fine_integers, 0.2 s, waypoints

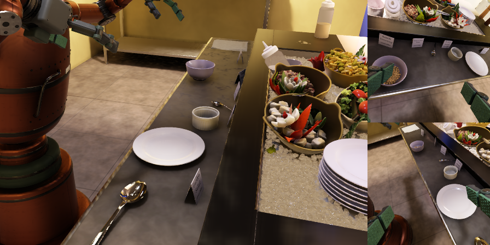R 525 -307 327, 21 77 -60, 97 -21 8, 138. L 526 374 263, 65 -46 -60, -44 -87 19, 132. Camera 923 -1033 555, -20 86 -47, 97 24 3
52469,-30680,32650,-18560,-15634,-10066,13798,52649,37407,26281,24761,-4701,11412,13159

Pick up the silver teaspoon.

52479,-30681,32646,-18557,-15635,-10070,13798,54576,35709,25323,24990,-4848,11177,10588
